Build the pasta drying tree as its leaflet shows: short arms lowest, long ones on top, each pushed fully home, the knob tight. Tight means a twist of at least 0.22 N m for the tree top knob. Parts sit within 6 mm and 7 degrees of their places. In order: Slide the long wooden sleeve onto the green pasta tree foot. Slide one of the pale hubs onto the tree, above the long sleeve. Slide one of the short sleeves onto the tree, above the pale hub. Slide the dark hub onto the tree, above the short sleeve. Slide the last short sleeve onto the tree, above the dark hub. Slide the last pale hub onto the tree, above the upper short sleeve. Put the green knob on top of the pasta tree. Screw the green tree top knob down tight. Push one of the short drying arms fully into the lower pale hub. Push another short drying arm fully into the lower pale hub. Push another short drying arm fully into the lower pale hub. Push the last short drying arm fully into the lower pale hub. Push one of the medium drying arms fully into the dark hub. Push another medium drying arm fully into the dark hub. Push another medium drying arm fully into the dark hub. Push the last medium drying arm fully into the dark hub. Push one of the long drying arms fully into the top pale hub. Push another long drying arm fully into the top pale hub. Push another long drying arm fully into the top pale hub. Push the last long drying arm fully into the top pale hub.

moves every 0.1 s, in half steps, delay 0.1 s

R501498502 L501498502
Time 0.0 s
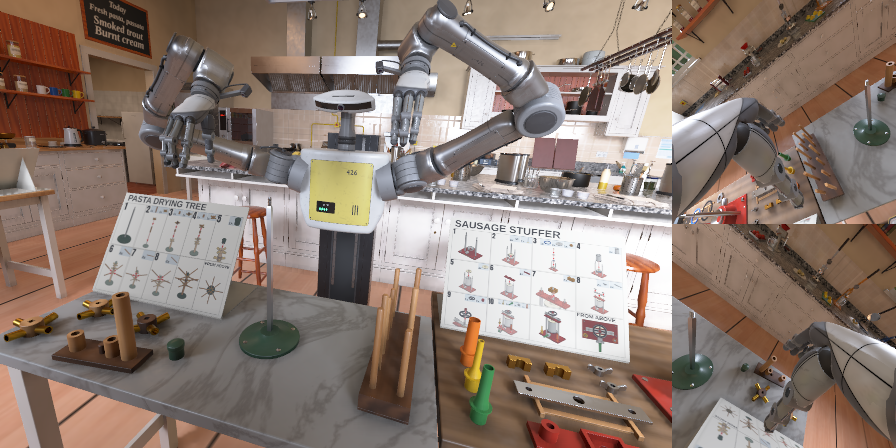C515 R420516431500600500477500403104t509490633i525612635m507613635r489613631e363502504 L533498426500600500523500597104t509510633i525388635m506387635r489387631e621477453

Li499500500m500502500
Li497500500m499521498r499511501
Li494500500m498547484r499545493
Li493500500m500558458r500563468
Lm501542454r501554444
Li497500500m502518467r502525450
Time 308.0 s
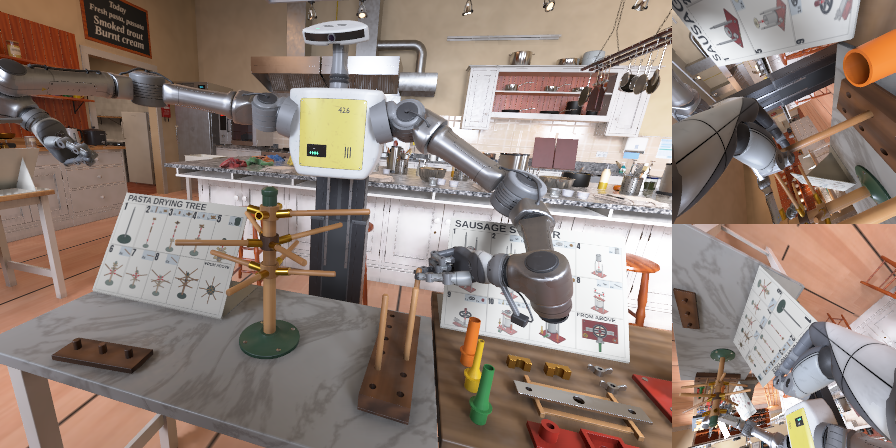C515 R340522455595514472503586551000t517540634i520553635m507547574r489545566e344471526 L550570410405526515484500401000t517459634i518437635m507453570r489455562e619529452

L501482502t501485494m500499499r500498499
Ri500503500 L501470502t501485494
Ri500503500 L499456503t501485494
Ri500503500 L496442505497502499500t501485495
Ri500502500 L490432509492506496500t501485495
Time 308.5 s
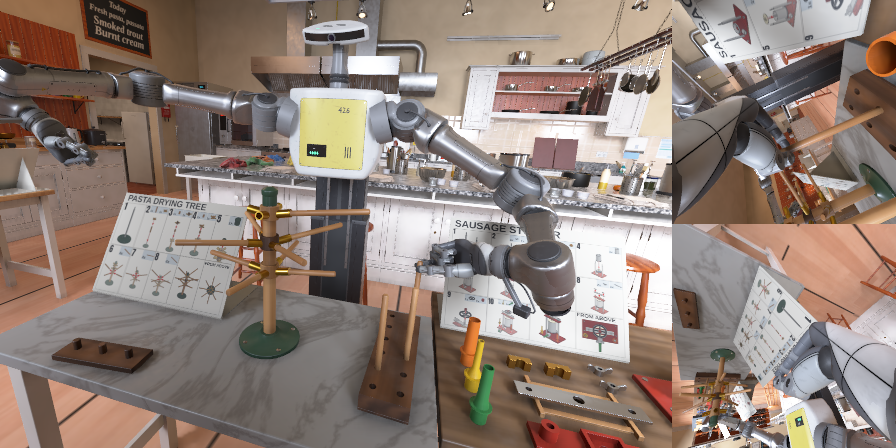C515 R340522455595514472503586551000t517540634i520553635m507547574r489545566e344471526 L549565410405526515484500401000t517459634i518437635m507452568r489453560e621526453

L480424516486512493500t501485495i502515494
L465422523479518487500t501485495
L454418531473524485500t501485495
L443416536466528482500t501485495
L439414541465530480500t501484495
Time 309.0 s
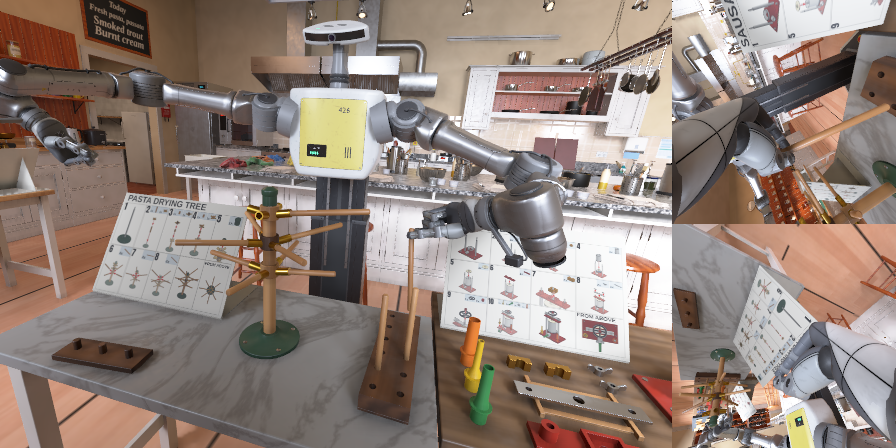C515 R340522455595514472503586551000t517540634i520553635m507547574r489545566e344471526 L541544416411540522469485406000t517460634i517437635m507452568r489453560e624512448

L435418544462530480500t501484495
L435426546462532480500t501484495
L433438550461532481500t501484494
L428452554462532482500t501484494
L424466559460532484500t501484494e427446431
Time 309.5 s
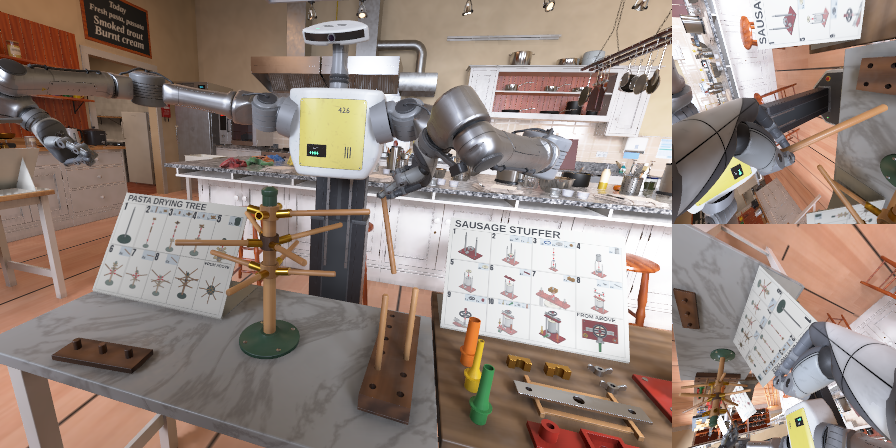C515 R340522455595514472503586551000t517540634i520553635m507547574r489545566e344471526 L524527428427564526442463428000t517460634i517437635m507452568r489453560e614500434

L423482564461534485500t501485494e414444430
L422490567461534485500t501485494
L421496568461534488500t500485494
L420498571459532489500t500485495e371444438
Re500500490 L422504574460532491500t500485495e355432446
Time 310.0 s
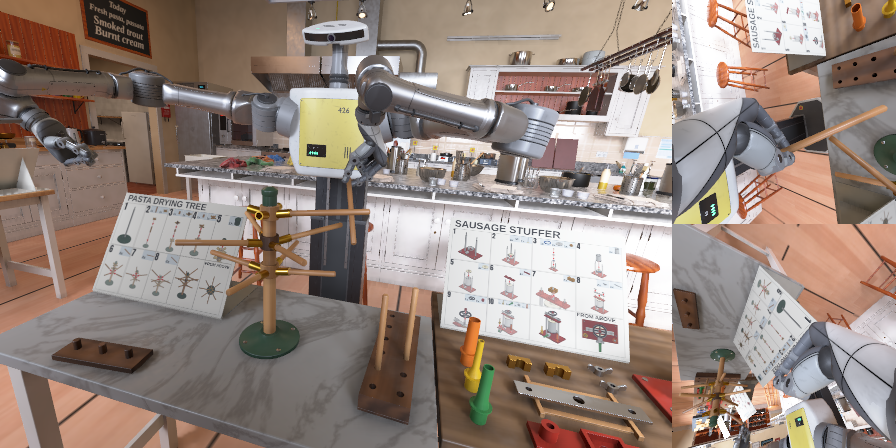C515 R340522455595514472503586551000t517540634i520553635m507547574r489545566e344471526 L504525444444581519420453464000t517460634i517437635m507452568r489453560e587487417

L425506575458530492500t500485495
L429510574459528496500t500484495
R504498502 L439514567464524500500t500484495e349458491
L452514557469520501500t500484494e373450501
L466510542477516501500t500484494e404450507
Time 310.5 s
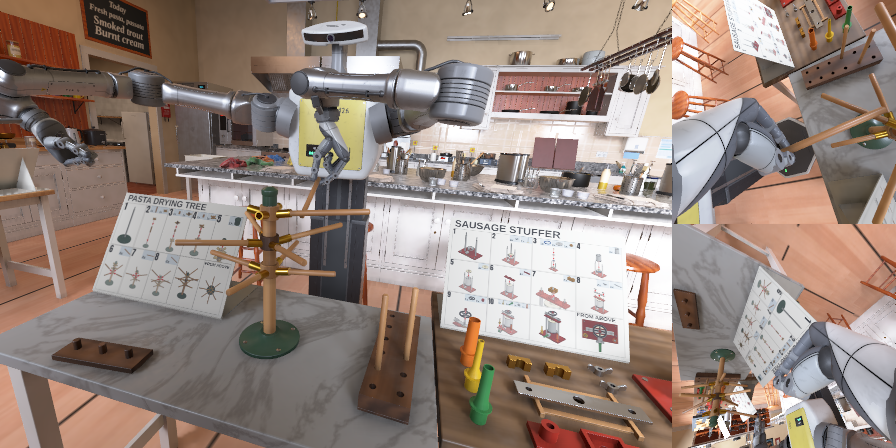C515 R340522455595514471503586551000t517540634i520553635m507547574r489545566e344471526 L486528459451587503413451499000t517460634i517437635m507452568r489453560e554476411

L481506525485510503500t500484494e441468509
L492504513494504502500t500485494e473490503
L499500506498502501500t500485494
Lt500485494
Lt500485495
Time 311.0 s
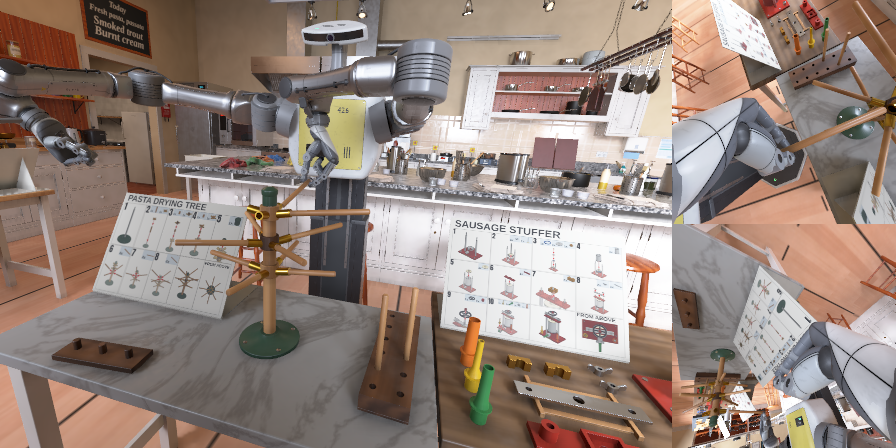C515 R340522455595514472503586551000t517540634i520553635m507547574r489545566e344470526 L481529465450586496414451513000t517460634i517437635m507452568r489453560e538468413

Lt500485495
Lt500485495
Lt500484495
Lt500484494
Lt500484494
Lt500484494
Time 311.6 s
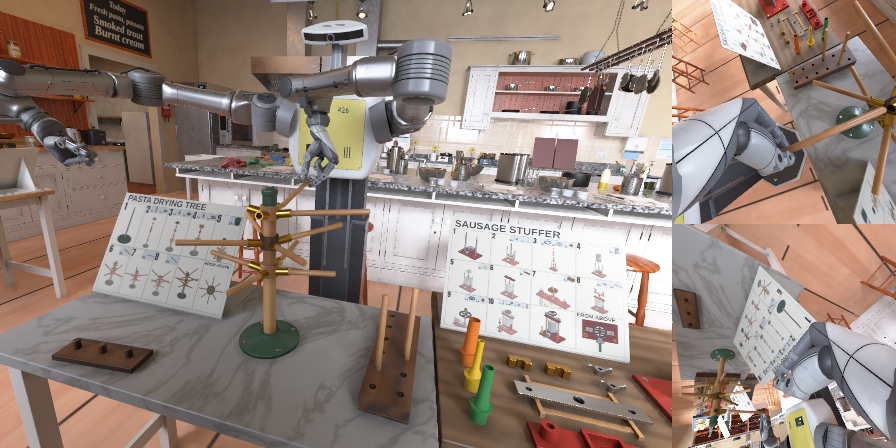C515 R340522455595514471503586551000t517540634i520553635m507547574r489545566e344470526 L481529465450586496414451513000t517460634i517437635m507452568r489453560e538469413

Lt500485495
L501500502t500485495
L499500498t500485494
L498498497t500484494
L497498495t500484494
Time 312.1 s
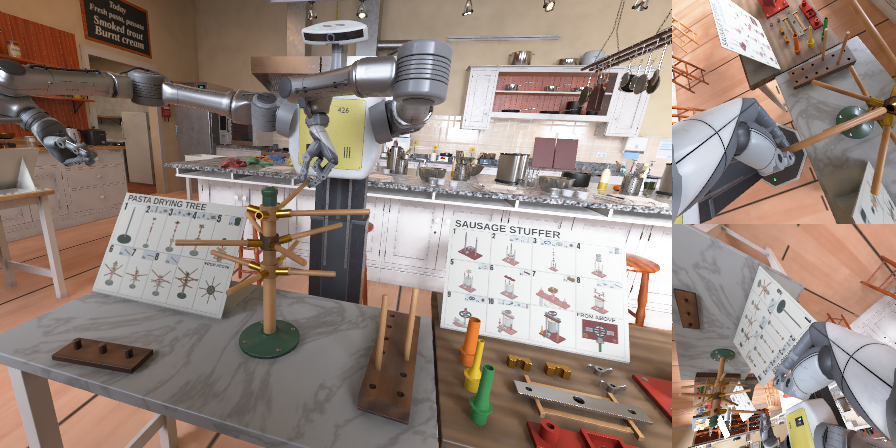C515 R340522455595514472503586551000t517540634i520553635m507547574r489545566e344470526 L480530465450586496414451513000t517460634i517437635m507452568r489453560e538469413

L497500492498500501500t499485495
L500500493t499485495
L501500494t499485495
L502500496t499484494
L501500497t499484494
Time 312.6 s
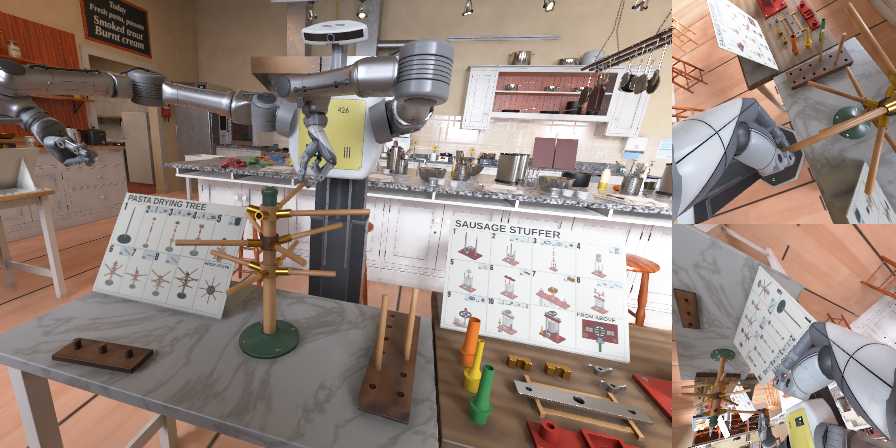C515 R340522455595514472503586551000t517540634i520553635m507547574r489545566e344470526 L479530463450586496414450513000t517460634i517437635m507452568r489453560e539469413

Lt499484494
Lt499484495
Lt499484495
L504498502t499484494
Lt499484494
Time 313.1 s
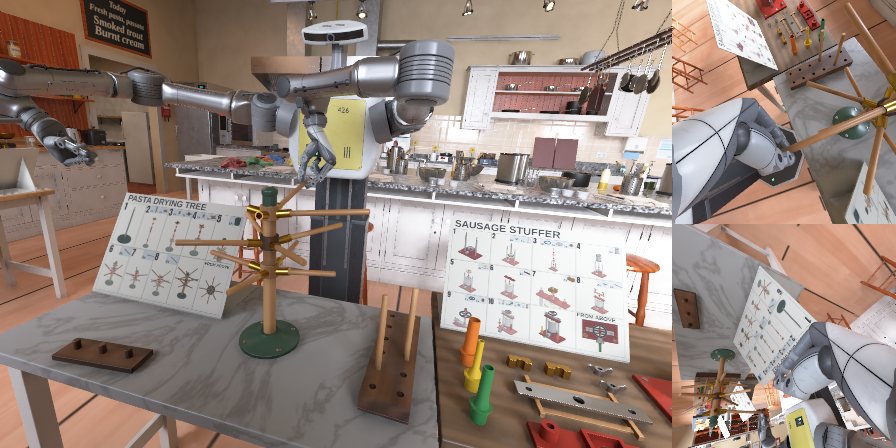C515 R340522455595514472503586551000t517540634i520553635m507547574r489545566e344470526 L479530462450586495414450513000t517460634i517437635m507452568r489453560e539469413

Lt499484494
L504498502t499485494
Lt499485494
Lt499484494
Lt499484494
Lt499484495
Lt499484495
L502500499t499484495
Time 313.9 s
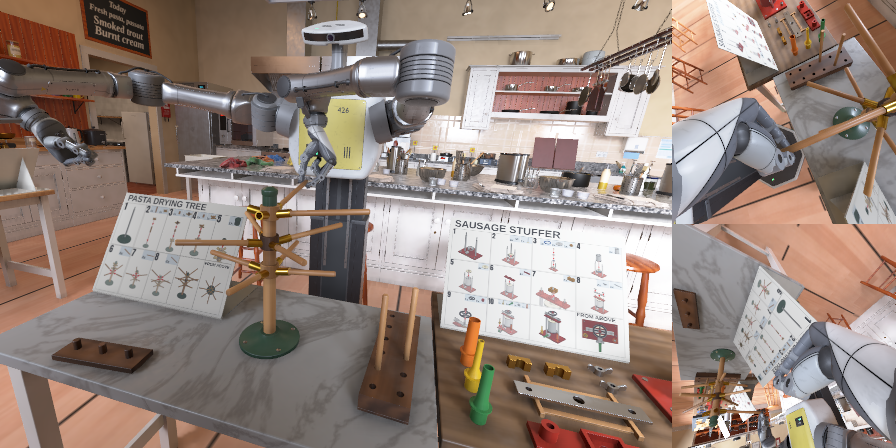C515 R340522455595514472503586551000t517540634i520553635m507547574r489545566e344470526 L479530462450586495414450513000t517460634i517437635m507452568r489453560e540469413

L501500494t499484494
L499500488t499484494
L499502484t499484494
L498502479t499484494
L498502479t499484494
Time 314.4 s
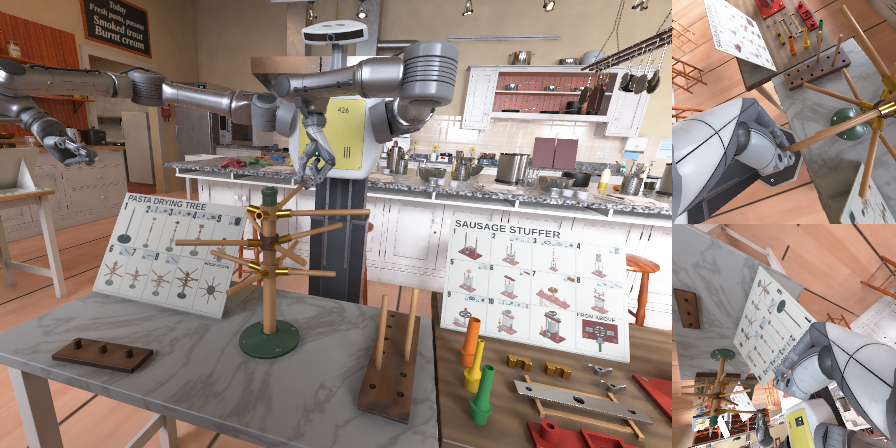C515 R340522455595514471503586551000t517540634i520553635m507547574r489545566e344470526 L478530459450586496414451513000t517460634i517437635m507452568r489453560e541469412

L497502485t498484494
L499502491t498485494
Lt498484494
Lt498484494
Lt498484494
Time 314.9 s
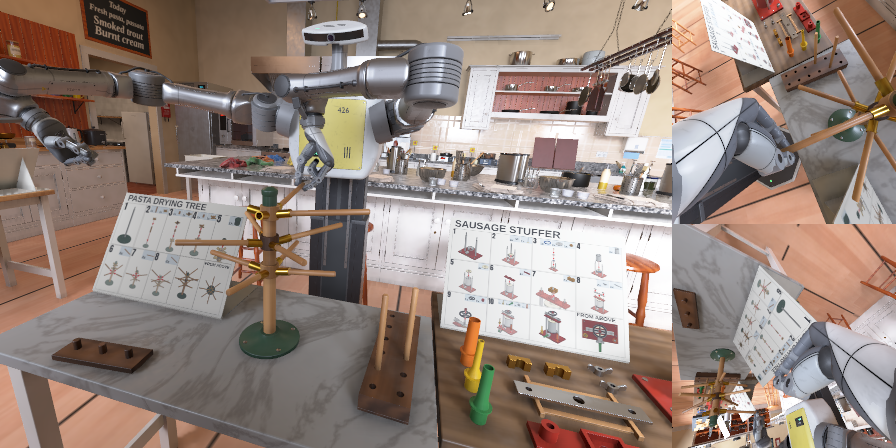C515 R340521455595514471503586551000t517540634i520553635m507547574r489545566e344470526 L478531457450586496414450513000t517460634i517437635m507452568r489453560e543470412

Lt498484494
Lt498487496i502512496
L502500499t499495499i501505499
L502502499t500501500i500499500
L502504499
L504504502
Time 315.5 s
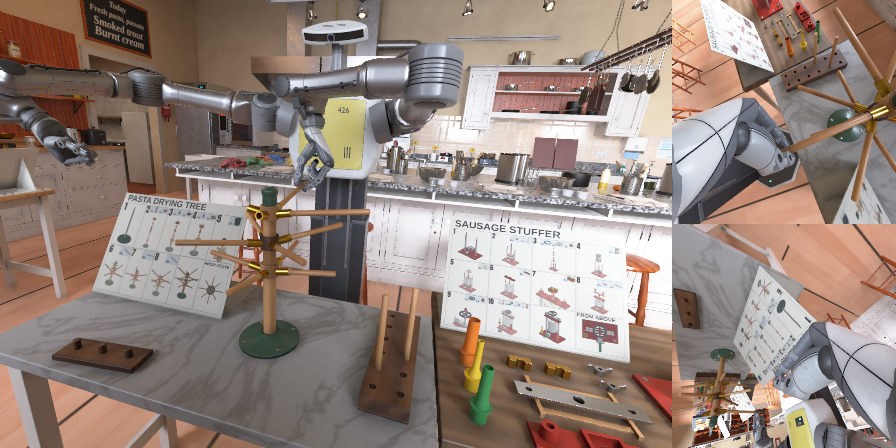C515 R340522455595514472503586551000t517540634i520553635m507547574r489545566e344470526 L477531456450586495414450513001t517461634i517436635m507452568r489453560e544470412

L503504505t500501500i500499500
Lt500502500i500498500
L503498505t499508500i499493500m500500502r500501503
L507494507m500501505r500501505
L512488511r500501506
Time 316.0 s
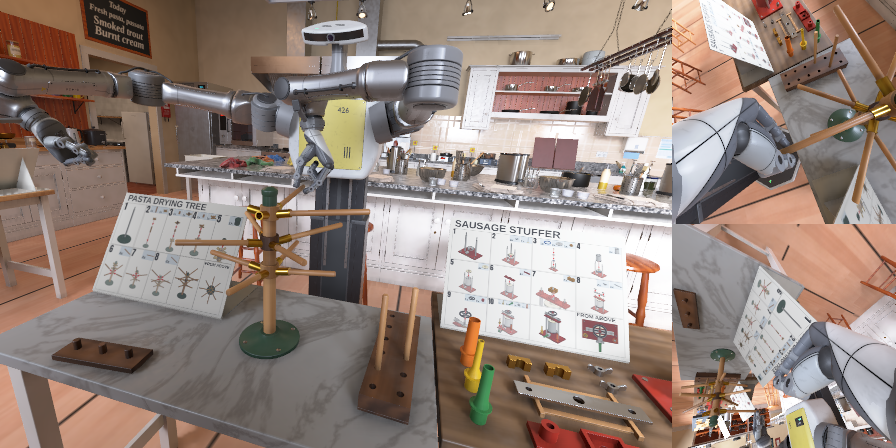C515 R340522455595514471503586551000t517540634i520553635m507547574r489545566e344470526 L478532457450586495414450513008t516466634i517431635m507452569r489454562e543471412

L517482515502498499500i500499500m499501507r500501506
L524476510506498498500m499500505r500501505
L532474500513498498500m499499504r500502504
L540474478523496499500m500500502
L546478454533492499500m500500502r500501502
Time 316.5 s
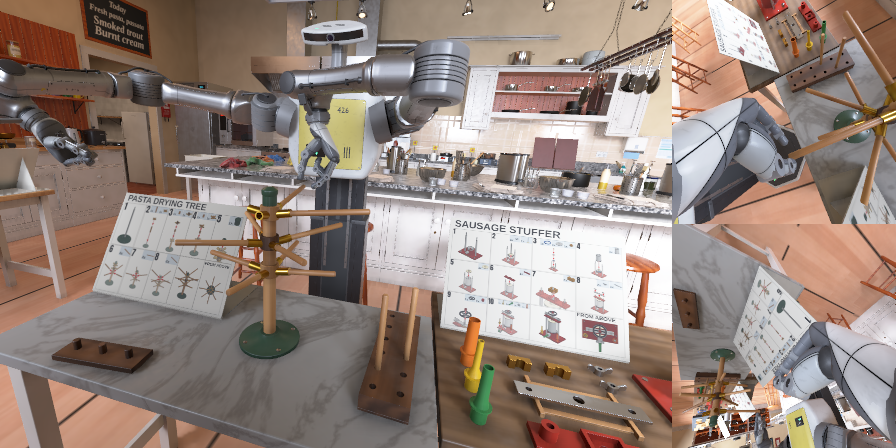C515 R340522455595514472503586551000t517540634i520553635m507547574r489545566e344470526 L482527458450587499414451510013t515470634i517428635m507453577r489455570e548469412

L554482430540490499500m500500502
L556488414547490498500m500500502
L557492409550488500500m500500502
L555494410550486502500
Re502504492 L558496415548482506500e580528526
